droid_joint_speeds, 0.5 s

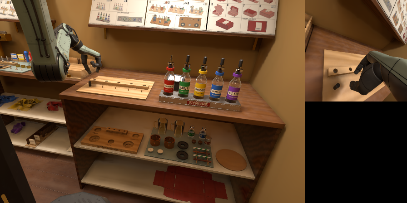R joints -58 6 106 -37 -92 59, 433 345 117, 6 -2 -100, 99 -15 6, 14, tips 20 33 148, 21 80 150, 8 52 89, -13 48 80. Torso joints 787. Base. Camera -76 -617 439, 66 60 -45, 69 -72 4

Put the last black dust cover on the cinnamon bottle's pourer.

[-0.13, 0.03, -0.40, -0.04, 0.23, 0.31, 0.88, 0.000, 0.000, 0.000, 0.000, 0.000, 0.000, 0.000, 0.000, 0.000, 0.000, 0.000, 0.000, 0.000, 0.000, 0.000, 0.000]
